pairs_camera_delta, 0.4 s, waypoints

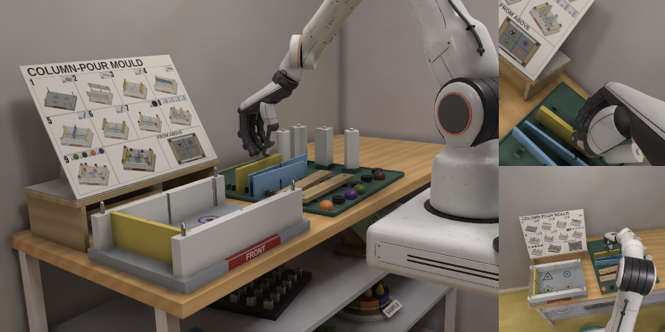R 27 -45 1543, 5 97 22, -84 -8 54, 18, tips 21 47 176, 30 86 178, 6 86 178, -18 87 172, -39 90 155. Base. Camera 426, -4 -97 -23

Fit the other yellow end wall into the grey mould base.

position x=+2 y=+33 z=+7 rotation rx=-0.1 ry=+0.1 rz=+0.0 grip=+1 thumb thumb_x=+0 thumb_y=+0 thumb_z=+0 middle middle_x=+0 middle_y=+0 middle_z=+0 little little_x=+0 little_y=+0 little_z=+0 | base forward=+0 left=+0 turn_left=+0.0
